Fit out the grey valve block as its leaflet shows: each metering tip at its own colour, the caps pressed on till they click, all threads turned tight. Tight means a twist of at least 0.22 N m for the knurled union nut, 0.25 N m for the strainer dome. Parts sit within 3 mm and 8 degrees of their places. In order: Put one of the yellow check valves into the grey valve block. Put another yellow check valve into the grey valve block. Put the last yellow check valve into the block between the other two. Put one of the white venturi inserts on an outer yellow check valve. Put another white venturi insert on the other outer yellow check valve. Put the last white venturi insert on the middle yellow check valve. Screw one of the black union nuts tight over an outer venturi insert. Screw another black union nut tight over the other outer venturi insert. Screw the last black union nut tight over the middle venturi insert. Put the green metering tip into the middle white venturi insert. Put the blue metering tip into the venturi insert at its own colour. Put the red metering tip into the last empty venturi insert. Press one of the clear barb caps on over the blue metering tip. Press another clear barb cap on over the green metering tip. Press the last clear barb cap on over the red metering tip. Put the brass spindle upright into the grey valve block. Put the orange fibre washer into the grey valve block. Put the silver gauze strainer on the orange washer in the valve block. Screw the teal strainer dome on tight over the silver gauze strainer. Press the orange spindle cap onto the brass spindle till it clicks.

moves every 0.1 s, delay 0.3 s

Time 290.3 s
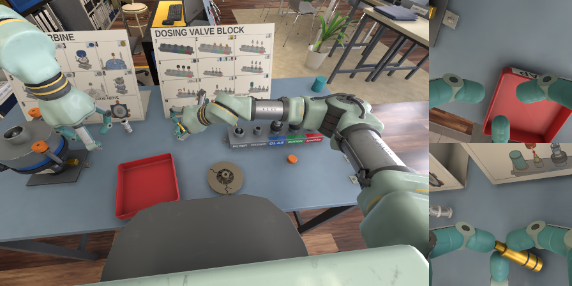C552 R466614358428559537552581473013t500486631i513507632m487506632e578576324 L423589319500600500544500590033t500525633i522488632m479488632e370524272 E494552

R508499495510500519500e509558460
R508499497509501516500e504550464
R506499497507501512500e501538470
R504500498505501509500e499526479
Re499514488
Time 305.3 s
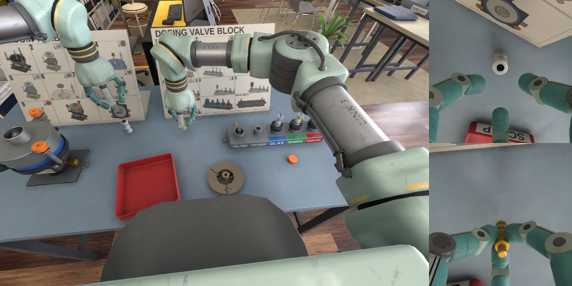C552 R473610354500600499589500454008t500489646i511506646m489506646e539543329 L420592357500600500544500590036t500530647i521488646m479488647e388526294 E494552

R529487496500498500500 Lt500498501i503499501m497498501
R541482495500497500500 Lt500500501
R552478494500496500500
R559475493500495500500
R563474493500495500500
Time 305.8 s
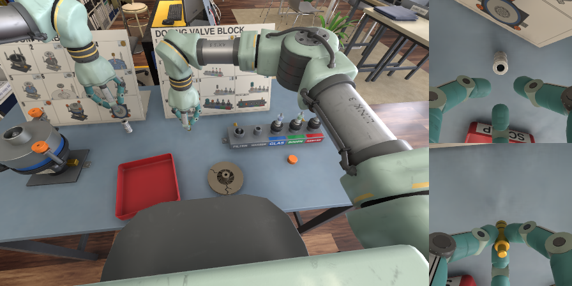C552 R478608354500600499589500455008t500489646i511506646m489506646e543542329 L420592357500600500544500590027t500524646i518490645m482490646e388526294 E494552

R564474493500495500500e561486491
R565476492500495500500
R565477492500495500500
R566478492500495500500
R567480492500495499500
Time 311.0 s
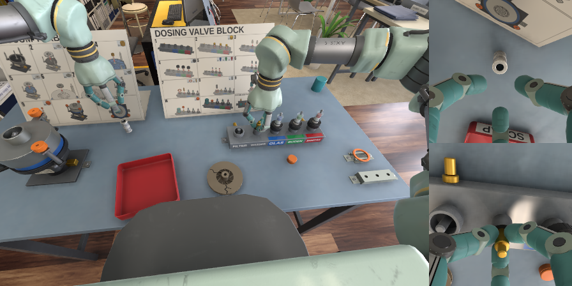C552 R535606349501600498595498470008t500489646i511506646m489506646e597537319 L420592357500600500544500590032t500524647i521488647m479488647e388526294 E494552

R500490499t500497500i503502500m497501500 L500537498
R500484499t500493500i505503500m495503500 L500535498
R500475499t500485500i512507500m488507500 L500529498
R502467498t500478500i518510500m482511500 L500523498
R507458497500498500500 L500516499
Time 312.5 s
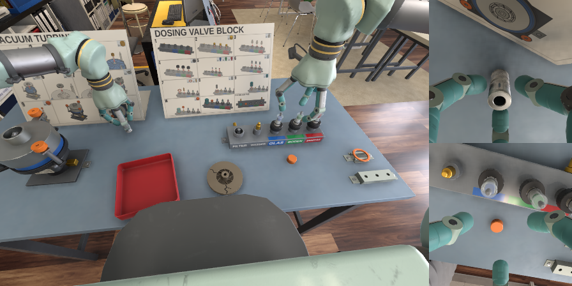C552 R560583343501600499599499484060t500462646i533519646m467519646e614525303 L420611357499600500544500590032t500524647i521488647m479488647e386537296 E494552

R566517481500491500500
R565520481500492500500
R564522481500492500500
R563525481500492500500
R561527482501491500500
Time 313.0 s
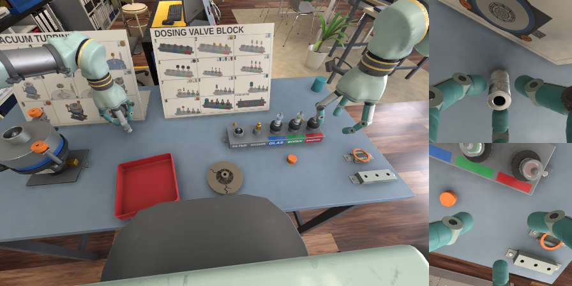C552 R586588336500600499600500496060t500462646i533519646m467519646e630532284 L419611357499600500544501590032t500524647i521488647m479488647e386537297 E494552

R555529484501492500500
R547529486500493500500
R534526489500494499500
R521521493
R511513496500497499500
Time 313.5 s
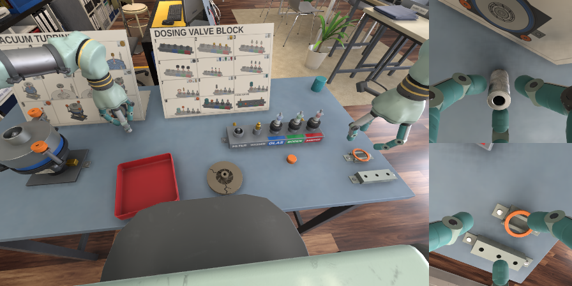C552 R609599330499600500600501507060t500462646i533519646m467519646e640543267 L419611357499600500544501590032t500524647i521488647m479488647e386537297 E494552

hold
hold
hold
R499499498
hold
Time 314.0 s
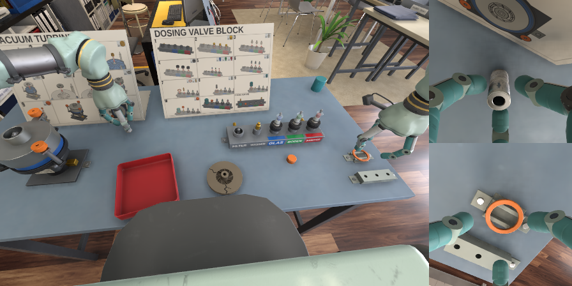C552 R617606328500600500599500512060t500462646i533519646m467519646e641548262 L419611357499600500544501590032t500524647i521488647m479488647e386537297 E494552

hold
hold
R498498499 L498499499
L497499498
hold
hold
L499499499
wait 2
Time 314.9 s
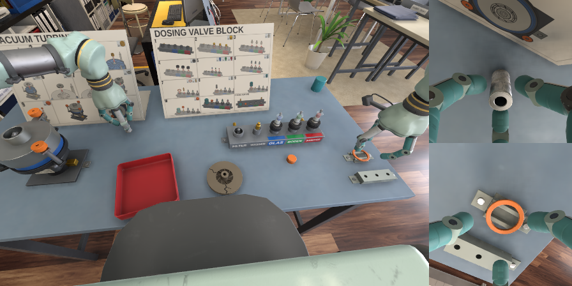C552 R617606328500600500599500512060t500462646i533519646m467519646e642548262 L419611357499600500544501590032t500524647i521488647m479488647e386537297 E494552

hold
R500504500
R501510500
R502518501
R502522501500501500500
R502521501
R501518500
R500513500
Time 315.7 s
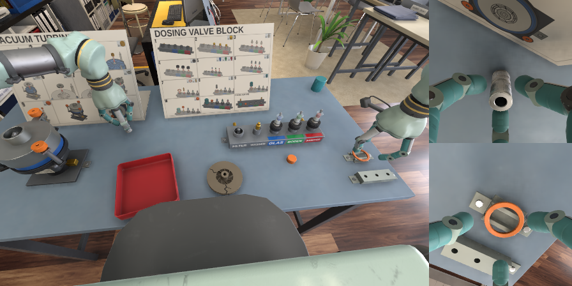C552 R617609328500600500599500512060t500462646i533519646m467519646e641548262 L419611357499600500544501590032t500524647i521488647m479488647e386537297 E494552

R499509499501500500500
R499505499
hold
hold
hold
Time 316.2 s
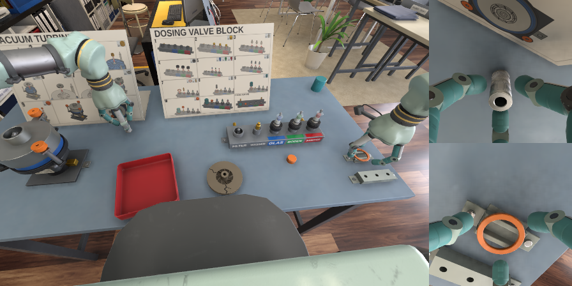C552 R618616329500600500599500511060t500462646i533519646m467519646e641549263 L419611357499600500544501590032t500524647i521488647m479488647e386537297 E494552

hold
R499499499t500504500i496498500m504498500
R499500499
Rt500504500m504498500
Rt500504500i496498500m504498500
Rt500504500m503498500
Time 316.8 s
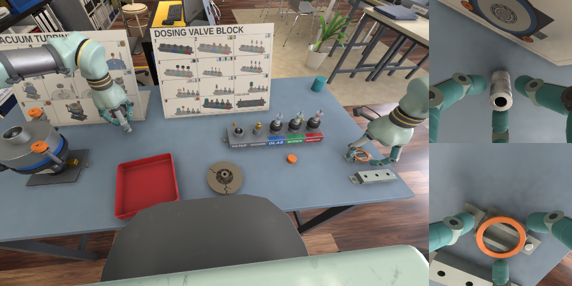C552 R618617329500600500599500511056t500464646i531518646m469518646e641550262 L419611357499600500544501590032t500524647i521488647m479488647e386537297 E494552

Rt500501500i499499500m501499500
Rt500503499i495497498m505497498
R500497499t500507498i491495497m510494497
R500491499t500508498i490494497m510494497
R498483498
R488476494
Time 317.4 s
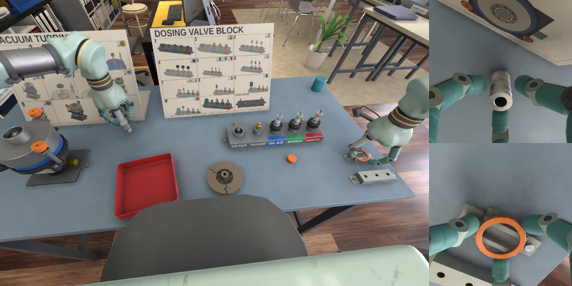C552 R618618329500600500599500511048t500468646i528516646m473516646e641550262 L419611357499600500544501590032t500524647i521488647m479488647e386537297 E494552

R475472490
R456471486
R440472485
R428474486e490479529
R422476488
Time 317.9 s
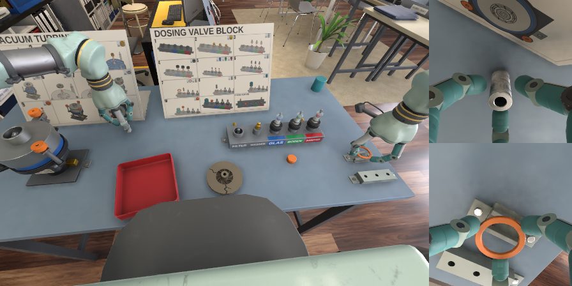C552 R615612328500600500599500511045t500469646i526515646m474515646e641549262 L419611357499600500544501590032t500524647i521488647m479488647e386537297 E494552

R419478493
R418480497
R418482502
R417484507
R418486513
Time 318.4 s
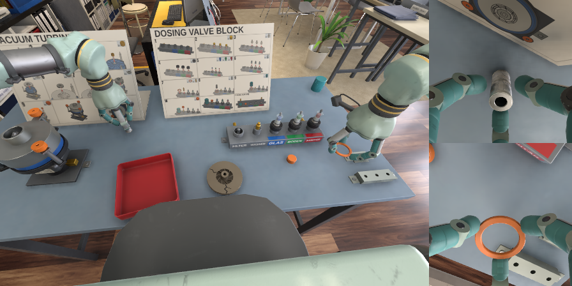C552 R589602323500600501599499511045t500469646i526515646m474515646e638542272 L419611357499600500544501590032t500524647i521488647m479488647e386537297 E494552

R418487518
R419489523
R421490528e432485558
R424493533
R428496536500500501500
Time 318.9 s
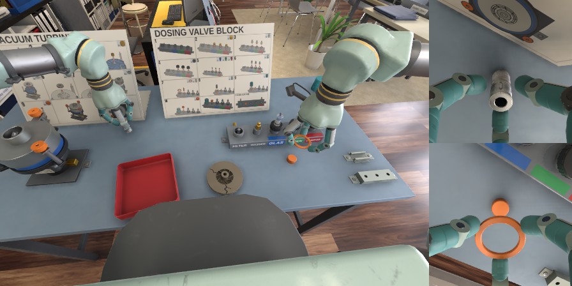C552 R558597327501600500599499511045t500469646i526515646m474515646e621532297 L419611357499600500544501590032t500524647i521488647m479488647e386537296 E494552

R438500536
R449504533
R464508525
R477510517
R489508509
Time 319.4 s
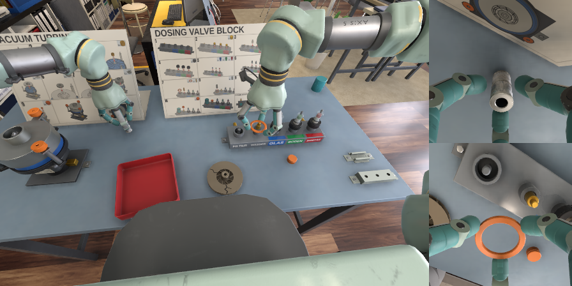C552 R529594339500600499599500511045t500469646i526515646m474515646e595527317 L419611357499600500544501590032t500524647i521488647m479488647e387537296 E494552

hold
Ri492494497m510496497
hold
R500499499
hold
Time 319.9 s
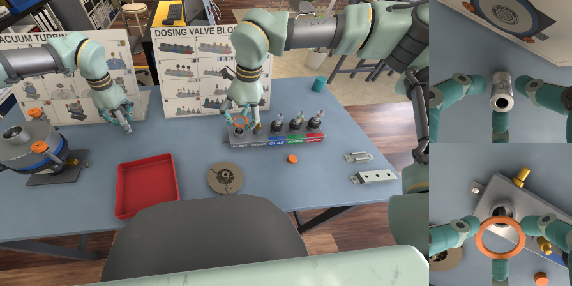C552 R519598347500600500599500511045t500469646i526515646m474515646e585529322 L419611357499600500544501590032t500524647i521488647m479488647e387537296 E494552

hold
hold
R501499499
R502499499
hold
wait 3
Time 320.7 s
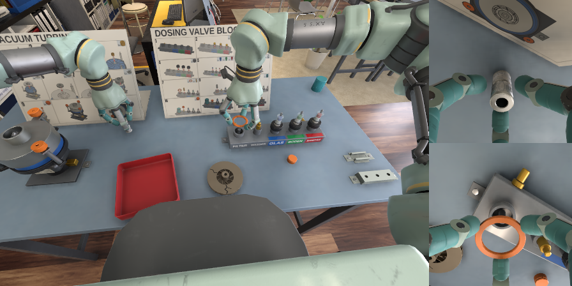C552 R519598347500600500599500511045t500469646i527515646m474516646e585529322 L419611357499600500544501590032t500524647i521488647m479488647e386537296 E494552

R501500499i491496497m508495497
R501502499
R501505499
R501506499
R501507499
R501507499
R501507498
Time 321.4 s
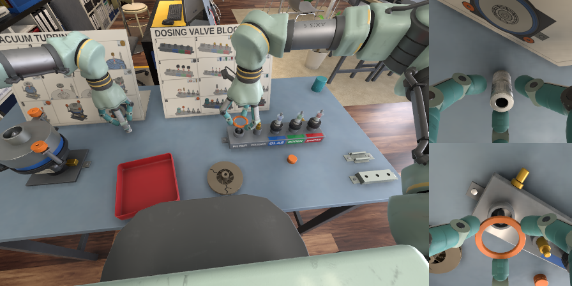C552 R520599347500600500599500511045t500469646i526515646m474515646e585530322 L419611357499600500544501590032t500524647i521488647m479488647e387537296 E494552

R501507499
R501507499
R501507499
R500507499
R500507499i492494497
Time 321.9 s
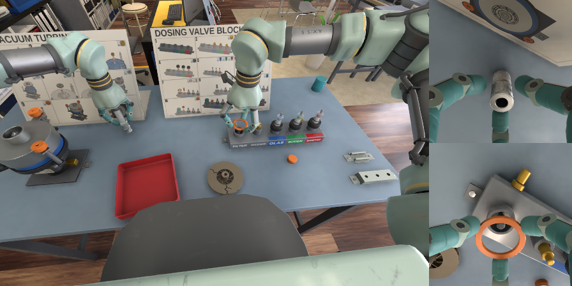C552 R520602347500600500599500511045t500469646i526515646m474515646e585532323 L419611357499600500544501590032t500524647i521488647m479488647e386537296 E494552

R500507499
R501507499
R501506499
R501506499
R501506499
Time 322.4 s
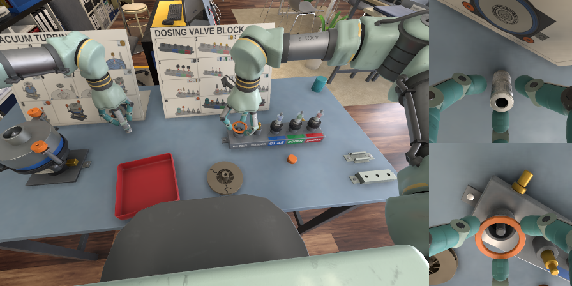C552 R520605347500600500599500511045t500469646i527515646m474515646e585534323 L419611357499600500544501590032t500524647i521488647m479488647e386537296 E494552

R500507498
R500507498
R500507499
R500507499
R501506499
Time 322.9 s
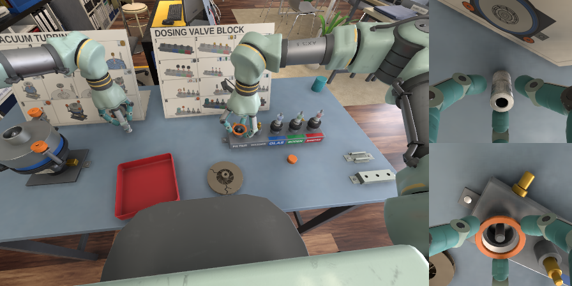C552 R520608347500600500599500511045t500469646i527515646m474515646e585536324 L419611357499600500544501590032t500524647i521488647m479488647e386537296 E494552

R501505499
R501503499
hold
hold
hold
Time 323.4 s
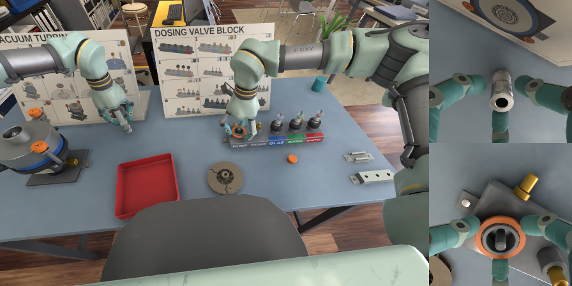C552 R520611347500600500599500511045t500469646i527515646m474515646e585537324 L419611357499600500544501590032t500524647i521488647m479488647e386537296 E494552

Ri493495498 L501499499t500498500i498500500m502501500
R500498499t500503499i497498499m504498499 L501500498t500495500i495502500m505503500
Rt500499500i501500500m499500500 Lt500495500
R500496499t500498500i501501500m498501500 Lt500495500i495503500m505503500
R500491499t500497500i502501500m497501500 Lt500499500i499501500m502501500
R501483499500501500500t500497500i503502500m497502500 Lt500496498i495503497m506503497
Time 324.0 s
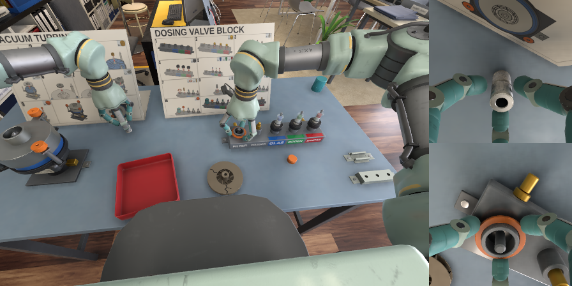C552 R520612347500600500599500511045t500469646i527515646m474515646e585538324 L419611357499600500544501590029t500522647i520489647m481489647e386537296 E494552

R505469499500506500500 Lt500497500i498501500m502501500
R511456499500512500500t500498500 L501497499t500497499i496503498m505503498
R526445499500519500500i501501500m499501500 L501491499t500493497i491505496m509506495
R542442498500524500500m499501500 L503483499t500490495i486508493m514508492
R558446498500527500500t500499500 L514475498i487507493
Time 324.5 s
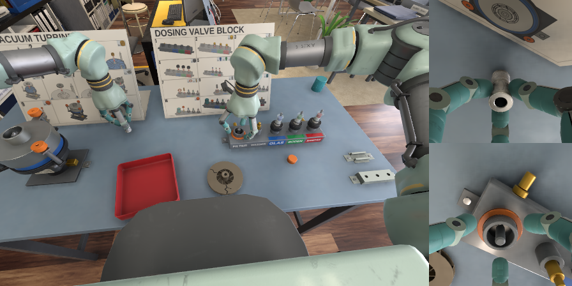C552 R520608347500600500600500509054t500465646i530517646m470517646e585535323 L419612357499600500544501590018t500517646i515491646m486492646e386537296 E494552

R569453498500528500500i501501500 L528470496m512507493
R577463498500529500500 L549467494
R581471498500529500500 L566468492
R582479498500529500500 L579470491
R581484498500528500500 L585473490
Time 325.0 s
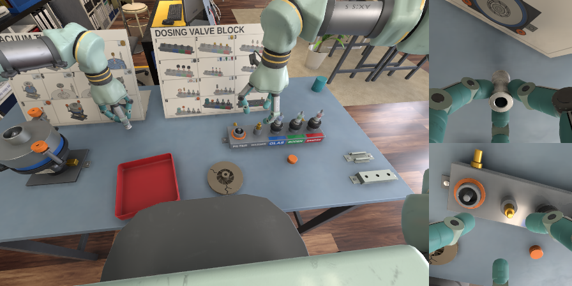C552 R536587347500600500598500479057t500463646i531518646m469518646e599525314 L422606357500600500544500590015t500516646i513492646m487492646e388534296 E494552

R573488498499525499500 L588475489
R562492498499521499500 L589478489500500499500
R547495498500516499500 L589481489
R533497498500512499500 L589482489
R519497498 L589484488
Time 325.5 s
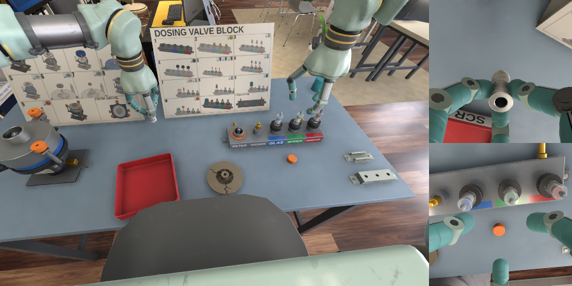C552 R566579347499600500583501444058t500463646i532519646m469518646e618524298 L451595354499600500544501590015t500516646i513492646m487492646e401527304 E494552

R509498499 L590486488
R503498499 L589489489
L587492489
L578496489i489508494m512507494
L566501490
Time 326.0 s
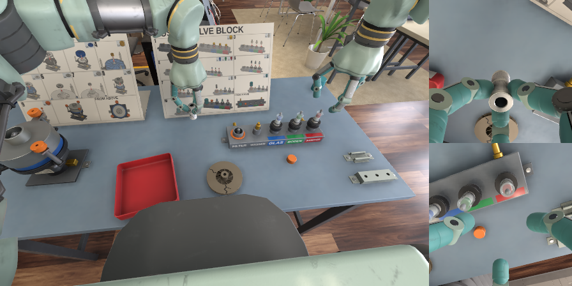C552 R580578347500600500573500432058t500463646i532519646m469518646e623526292 L485588351499600500544500590015t500516646i513492646m487493646e426523313 E494552

L547506493
L531510495
L516508497
hold
hold
